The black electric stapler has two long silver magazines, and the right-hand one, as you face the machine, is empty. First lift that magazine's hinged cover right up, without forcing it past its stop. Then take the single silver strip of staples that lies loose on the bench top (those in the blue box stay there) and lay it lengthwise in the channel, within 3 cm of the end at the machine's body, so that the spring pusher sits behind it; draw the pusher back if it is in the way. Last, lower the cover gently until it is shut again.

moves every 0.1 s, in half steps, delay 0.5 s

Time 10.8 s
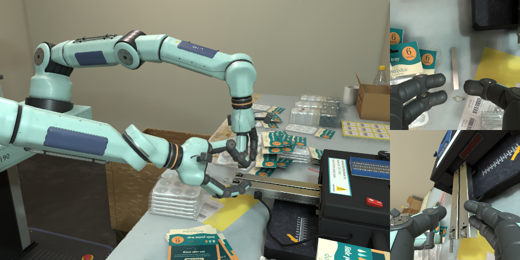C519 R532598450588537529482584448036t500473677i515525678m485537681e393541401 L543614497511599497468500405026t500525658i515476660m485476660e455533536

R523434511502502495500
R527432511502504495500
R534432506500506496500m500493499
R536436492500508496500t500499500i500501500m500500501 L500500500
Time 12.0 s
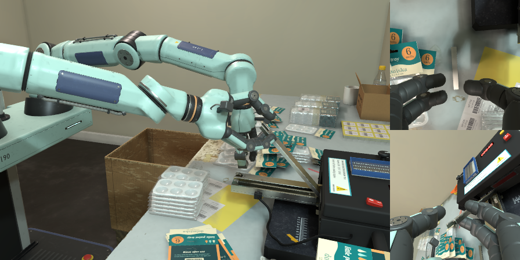C519 R547565447593530523484586452029t500471677i515527678m485519677e400521411 L542614496511599497468500405026t500525658i515476660m485476660e455534536

R509490500t500494500m500510500
Rm500508500
Rm500502500
Rm500497500
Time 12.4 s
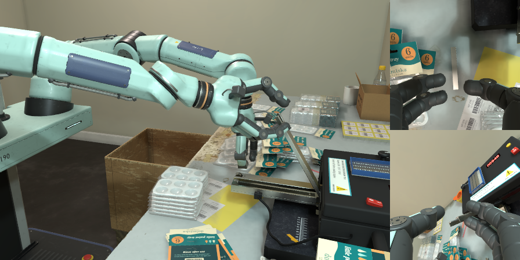C519 R553559446594528520484587452038t500469677i515530678m485530678e403517417 L542614496511599497468500405026t500525658i515476660m485476660e455534536

Rm500495500
hold
Lt500499500i500501500m500501500
R493496499m500498500 L500512500
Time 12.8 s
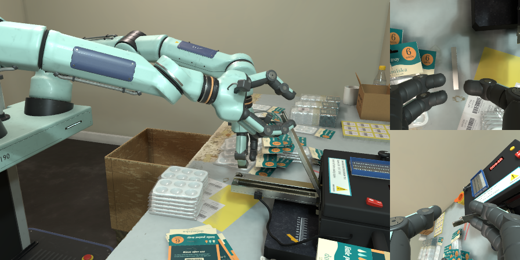C519 R555557445594528520484587452052t500463677i515535678m485540678e404516418 L542614497511599497468500405026t500525658i515476660m485476660e455534536

R481494498 L502528499t500497499i500502499m500502499
R459498502488500503500 L502540499500502500500t500501500i500499500m500499500
R438504509475500507500 L502544499t500499500i500501500m500501500
R439520516468500511500 L500540500t500498499i500502500m500502500
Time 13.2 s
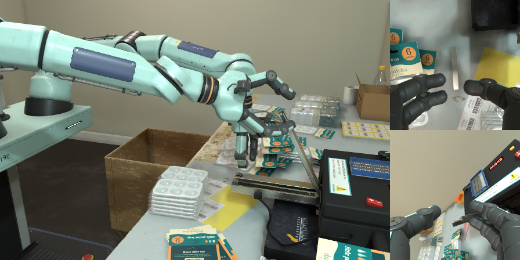C519 R555557446594528520484586452051t500463677i515535678m485537678e404517418 L543614497511599497468500405026t500525658i515476660m485476660e455534536

R456542514464500513500t500501500i500499500m500499500 L503534501
R479550508462504509500t500505500i500495500m500495500 L504528500t500500501i500500501m500500501
R495542503462506504500e521468554 L500522500
R498536501461508503500t500505500i500495500m500495500 L499512498
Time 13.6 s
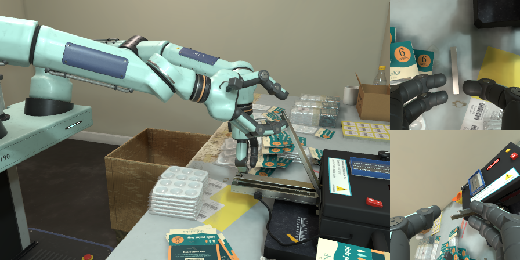C519 R547557446593532517482582445050t500463677i515535678m485535678e399509416 L543622496510599497467500406025t500524658i515477659m485477659e456539537

R499532503461508501500t500501500i500499500m500499500 L499508498t500499500i500501500m500501500
R501532502462510500500t500504499i500497499m500497499 Lt500496500i500505500m500505500
R501534502462510500500t500502500i500498500m500497500 L500502500t500495500
R500534500462508500500m500498500 Li500505500m500505500
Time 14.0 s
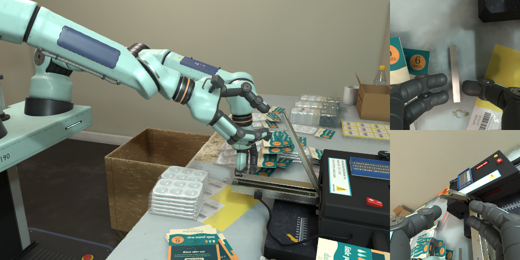C519 R541566448591540505477563426043t500467677i515532678m485532678e400500424 L543628497511599497467500406022t500523658i515478660m485478660e457544537

R500536500462508500500i500500501m500500501 Lt500497500i500505500m500505500
R502542499462510500500t500501500i500499500m500499500 Lt500497500i500505500m500505500
R504544500462510500500m500499500 Lt500496500i500505500m500505500
R514556493471506498500 Lt500496500i500505500m500505500
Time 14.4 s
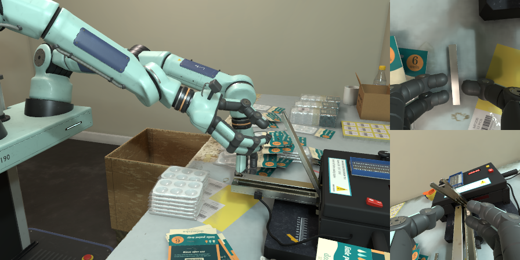C519 R541573447591539489472540413036t500470676i515529678m485529678e406498434 L543629496511599497467500406016t500520659i515481660m485481660e457545537

R531570486482504500500 Lt500499500i500505500m500502500
R546578476491502500500 Lt500499498i500501499m500501499
R561574474 Lt500497497i500502498m500502498
R566562471 Li500501498
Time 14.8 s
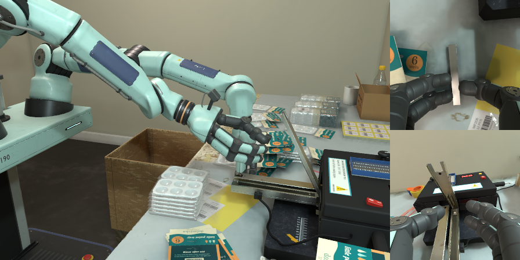C519 R541581447590534473467515407035t500471677i515528678m485528678e413502443 L543629496511599497467500406007t500516659i515487660m485487660e457545537

R568546475 Lt500496498i500503498m500503499
R561528480
R552518484
R540512486
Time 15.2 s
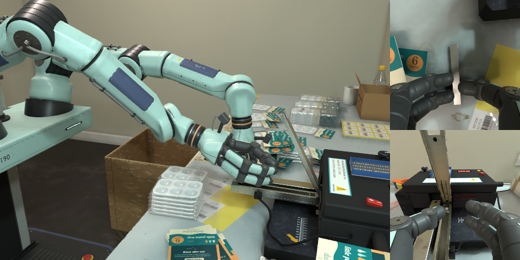C519 R551597442590531469465507406034t500471677i515528678m485528678e422518447 L543629496511599496467500406006t500516659i515488661m485488660e457544537

R528510489
R517508494
R508510498
R504512500 L500496500
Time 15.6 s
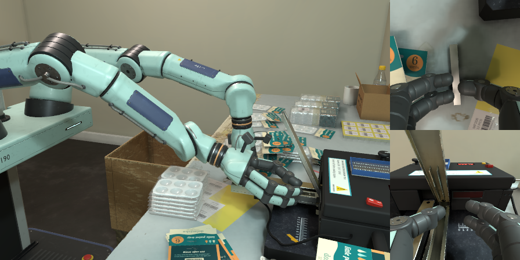C519 R564604437590531469465506406034t500471677i515528678m485528678e428533451 L543629496511599497467500406006t500516659i515488660m485488660e457544537

R500512500 L500490500
R492510502 L500482500
R481508507t500499500 L500480500
R466508512 L500474500
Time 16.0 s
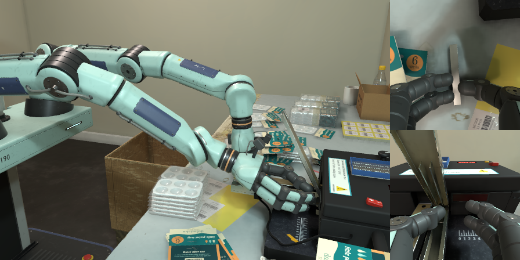C519 R568606436590531469465507406034t500471677i515528678m485528678e430539453 L543629496511599497467500406006t500516659i515488660m485488660e457545537

R452506516 L500468500
R440506522 L500460500
R430506524 L500456500
R424506527 L500458500
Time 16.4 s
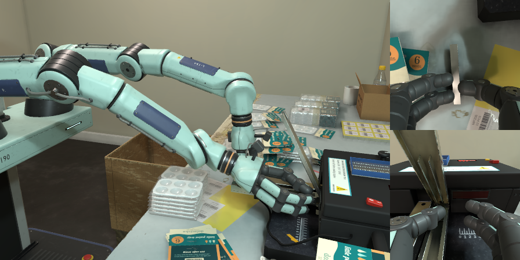C519 R566607436590530469465507406034t500471676i515528678m485528678e429538452 L543626496511599497467500406005t500516659i515488660m485488660e456542537

R422506528 L500466500
R426506526t500501500 L500480500
R430506524
R440506522
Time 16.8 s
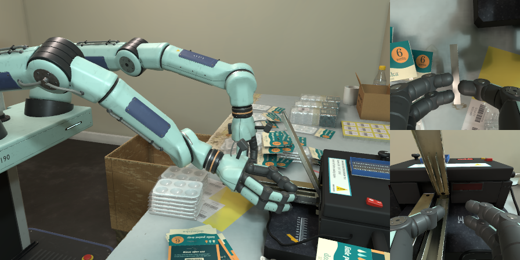C519 R553608441590530469465507407035t500470677i515528678m485528678e426530447 L543617496511599496467500406005t500516659i515488660m485488660e456538537

R450506517t500501500
R462506513
R471506509
R481506507t500501500
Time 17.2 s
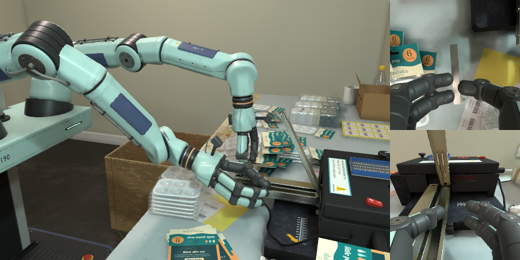C519 R540608445590530469465508407035t500470677i515528678m485528678e422522442 L543613496511599497467500406005t500516659i515488660m485488660e456536537

hold
R494506501499500503500
hold
hold
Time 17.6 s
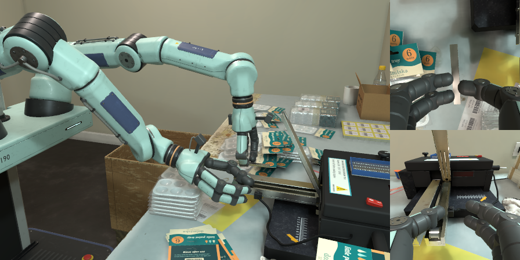C519 R532607448590530469465508407035t500470677i515528678m485528678e420519440 L543614496511599497467500406005t500516659i515488660m485488660e456536537

R505494497
R521484492t500502499
R547478482
R570482476t500500499
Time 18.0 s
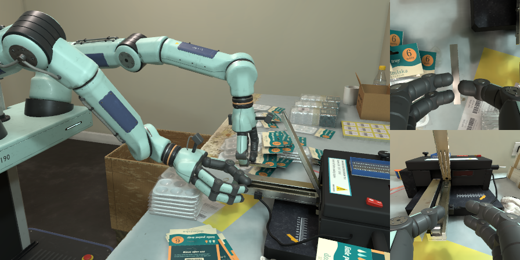C519 R532607448590530468465507407035t500471677i515528678m485528678e420518441 L543614496511599497467500406005t500516659i515488660m485488660e456536537

R588488470t500499500
R596494468
R592498470
R584502472
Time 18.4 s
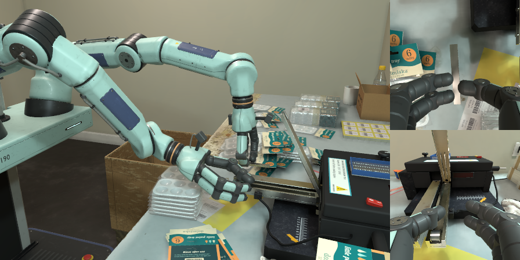C519 R536605446590531468465507407033t500472676i515528678m485528678e420518442 L543614496511599497467500406005t500516659i515488660m485488660e456536537

R568504479
R548508484
R531508490
R520508495
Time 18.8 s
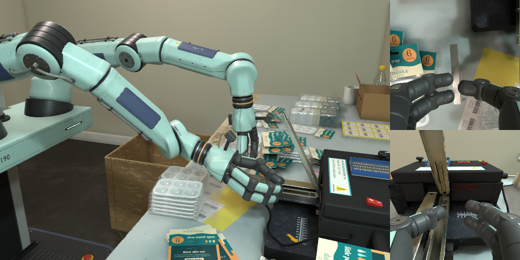C519 R556604440590531468465507407034t500471676i515528678m485528678e425527447 L543614496511599497467500406005t500516659i515488660m485488660e456536537

R510510498
R504512498
R502514499
R502514499
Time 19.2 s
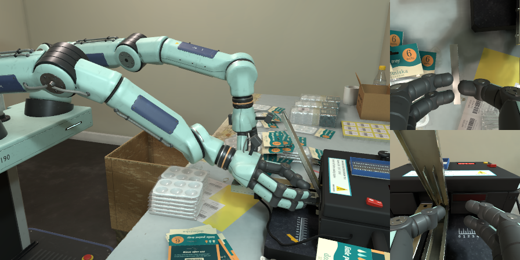C519 R567605436590531469465507407034t500471676i515528678m485528678e429537452 L543614496511599497467500406005t500516659i515488660m485488660e456536537

R500512500
hold
hold
R496500502500500504500t500499501
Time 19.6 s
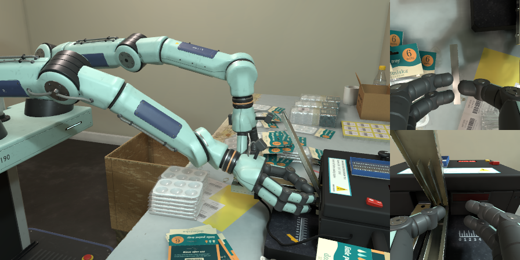C519 R569607436590531469465507407034t500471676i515528678m485528678e430540453 L543614496511599497467500406005t500516659i515488660m485488660e456536537

R495488503497502508500
R495482503490502516500
R495480504484500523500
R498482501484500523500
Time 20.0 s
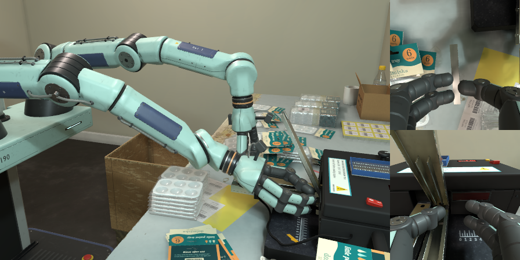C519 R569607436590530469465507407034t500472676i515528678m485528678e430541453 L543613496511599497467500406005t500516659i515488660m485488660e456536537

R501492502485502520500e507492534
R503498501488502517500
R501508502
R500512500
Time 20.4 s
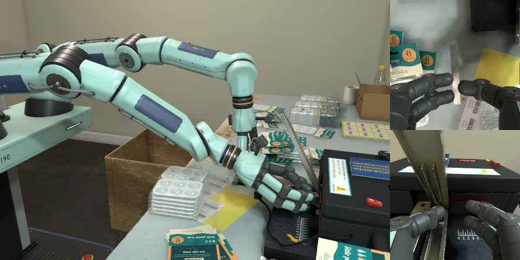C519 R568605436586537466464498407035t500471677i515528678m485528678e430535458 L543614496511599497467500406005t500516659i515488660m485488660e456536537

R500514500
R499512498
R499512498499500503500
R499512498
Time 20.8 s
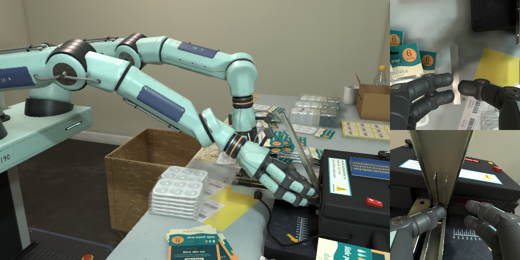C519 R568604436582544463465486407035t500471677i515528678m485528678e431534463 L543614496511599497467500406005t500516659i515488660m485488660e456536537

Rt500500499
hold
Rt500499500
R494512501 L500500500
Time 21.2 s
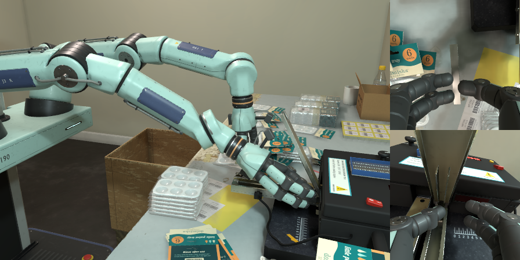C519 R568605436582544463465487407034t500471677i515528678m485528678e432536463 L543613496511599497467500406005t500516659i515488660m485488660e456536537

R488512503
R477512508
R468512511t500499501
R461512512
R458512513
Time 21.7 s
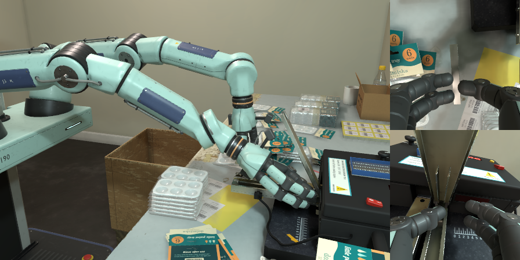C519 R568605436582544463465486407034t500471676i515528678m485528678e432535463 L543614497511599497467500406005t500516659i515488660m485488660e456536537

R468512511
hold
Rt500499500
hold
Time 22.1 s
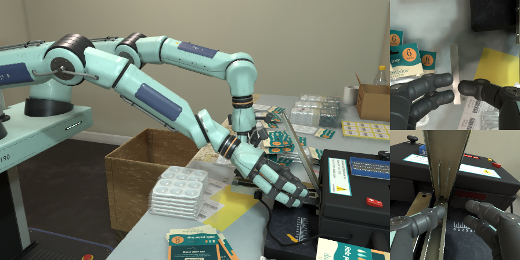C519 R563605438582544462465487407034t500471677i515528678m485528678e430529461 L543613496511599497467500406005t500516659i515488660m485488660e456535537

hold
R481512507
R466512512
R450512517t500498501
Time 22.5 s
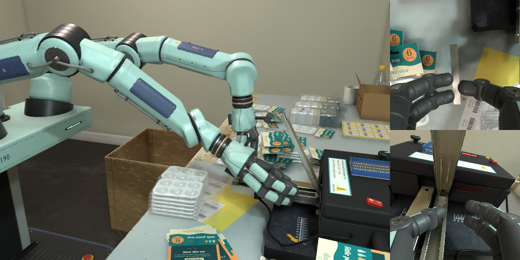C519 R559605439582544462464487407034t500471677i515528678m485528678e429525460 L543613497511599497467500406005t500516659i515488660m485488660e456535537

R442512518
R437512521
R435512522
R438512523t500499500
R441512521
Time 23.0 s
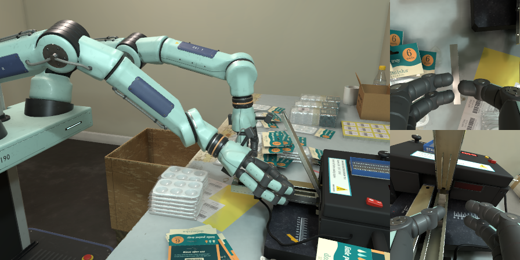C519 R555605441582544462464487408034t500471676i515528678m485528678e427520459 L543613496511599497467500406005t500516659i515488660m485488660e456535537

R450512517
R462512513
R469512510
R476512509
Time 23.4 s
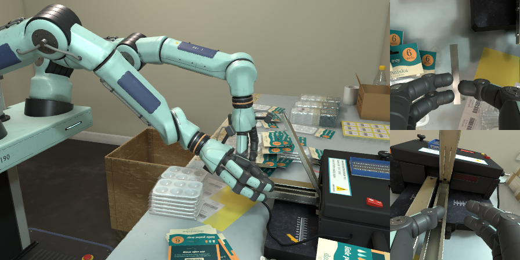C519 R542605445582543462464487407035t500471677i515528678m485528678e423512456 L543613497511599497467500406005t500516659i515488660m485488660e456535537

R485512505
hold
hold
L510486489497500493500
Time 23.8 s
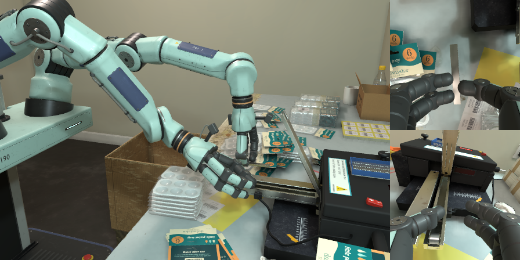C519 R534605448582543462464487408035t500471677i515528678m485528678e421508455 L543613497511599497467500406005t500516659i515488660m485488660e456535537

L519470475493500486500
Rt500499500 L528456460488500479500
L531454448485500474500
L529458440486500469500
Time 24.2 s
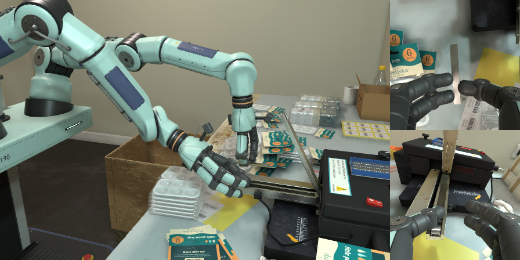C519 R532605449582544462464487408035t500471677i515528678m485528678e421507455 L543613496511599497467500406005t500516659i515488660m485488660e456535537

L524468433486500469500
L519480427487500473500
L516490422487500477500
L509496416488500479500
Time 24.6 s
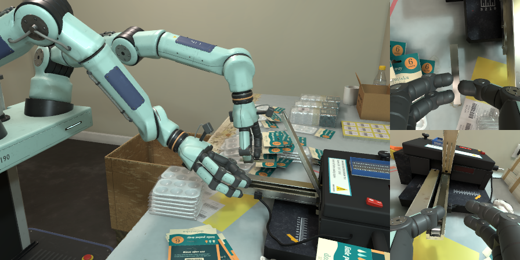C519 R532605449582544462464487408035t500471677i515528678m485528678e421507455 L548607490522597490467498406005t500516659i515488660m485488660e452526534

Rt500500501 L501500413491500480500
L489504415493500486500
L480504421
L483504440498500496500
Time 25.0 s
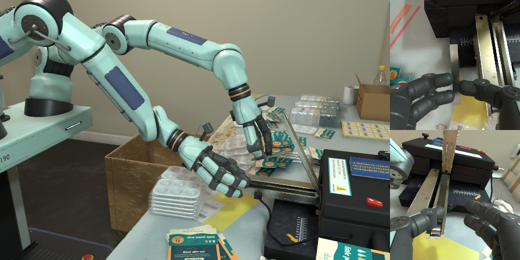C519 R532605449582544462464487408035t500471676i515528678m485528678e421507455 L553600476541589481466496406005t500516659i515488660m485488660e447523529

L488506461
L495504480
hold
hold
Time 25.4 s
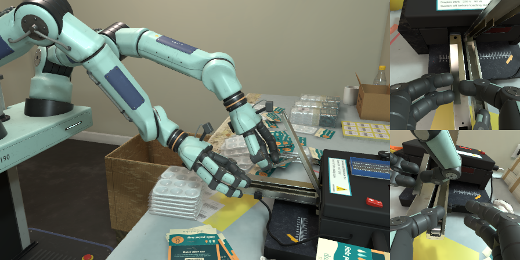C519 R532605449582544462464487408035t500471677i515528678m485528678e421507455 L552600458550583476466494406005t500516659i515488660m485488660e443531522

Rt500499500
hold
Rt500499499 L501506502
L501514502
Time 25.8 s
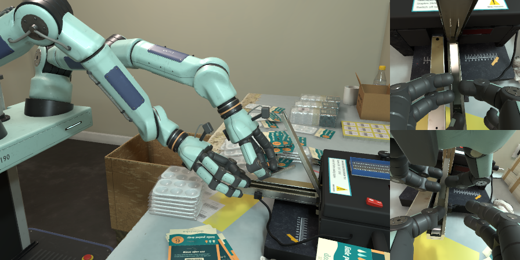C519 R532605449582544462464487407034t500471677i515528678m485528678e421507455 L550601450551582476466494406005t500516659i515488660m485488660e443536520

L501520502
L500520500
L500516500
Rt500500501 L500510500
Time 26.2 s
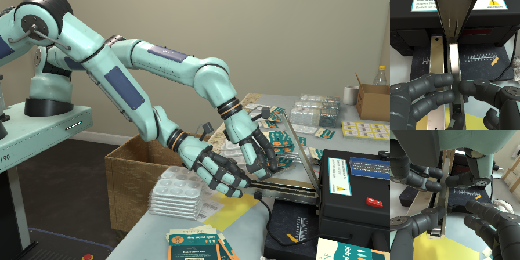C519 R532605449582544462464487408035t500471677i515528678m485528678e421507455 L550601451551582476466494406005t500516659i515488660m485488660e443536520

L500506500t500498499i500502499m500501499
Lt500500499i500501500m500501500
Lt500501500i500499500m500499500
hold
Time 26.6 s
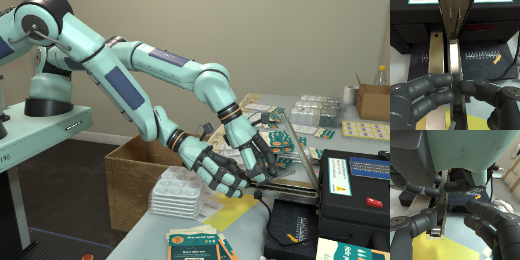C519 R532605449582544462464487408035t500471676i515528678m485528678e421507455 L550605451551582476466494406005t500516659i515488660m485488660e443537520

Lt500502500i500498500m500498500
Lt500504500i500494500m500494500
Lt500504500i500493500m500494500
Lt500502500i500495500m500495500
